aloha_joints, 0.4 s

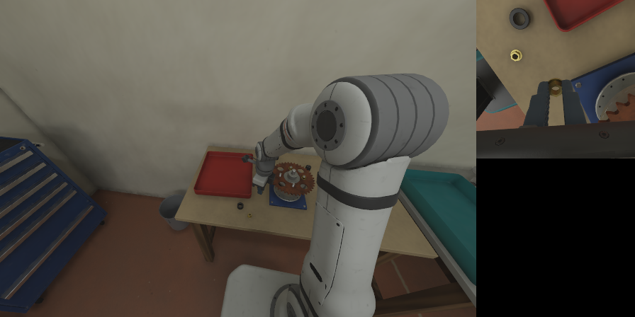R joints -20 16 124 0 40 -50, 447 139 128, 0 -1 -100, 94 -33 0, 14. Torso joints 465. Base. Head 10 42. Camera 6 165 703, 73 13 -67, 18 -98 0
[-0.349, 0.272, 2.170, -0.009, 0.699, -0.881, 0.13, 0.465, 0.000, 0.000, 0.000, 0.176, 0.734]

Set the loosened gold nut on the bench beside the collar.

[-0.432, 0.410, 2.204, 0.007, 0.524, 0.001, 0.00, 0.465, 0.000, 0.000, 0.000, 0.174, 0.732]
